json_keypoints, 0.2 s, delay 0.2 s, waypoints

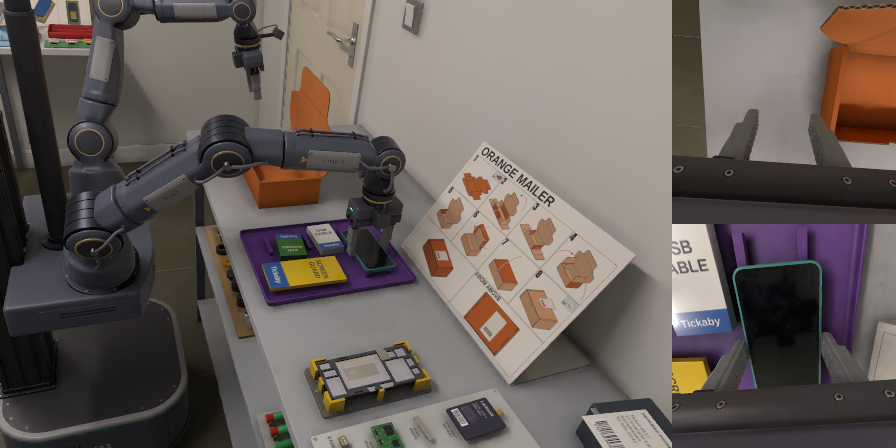R 615 -345 806, 0 0 -100, 100 3 0, 72. L 486 208 962, 17 0 -98, 0 -100 0, 51. Base. Camera 127 -1185 1479, 36 76 -54, 93 -35 12
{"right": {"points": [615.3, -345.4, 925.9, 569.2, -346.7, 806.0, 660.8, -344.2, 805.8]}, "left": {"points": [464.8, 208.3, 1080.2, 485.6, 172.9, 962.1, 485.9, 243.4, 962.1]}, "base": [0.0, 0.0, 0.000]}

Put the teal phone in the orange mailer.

{"right": {"points": [613.7, -345.2, 947.5, 572.8, -346.4, 827.5, 654.4, -344.3, 827.5]}, "left": {"points": [463.4, 208.0, 1080.4, 484.9, 173.0, 962.3, 485.1, 243.5, 962.5]}, "base": [0.1, -0.1, 0.000]}
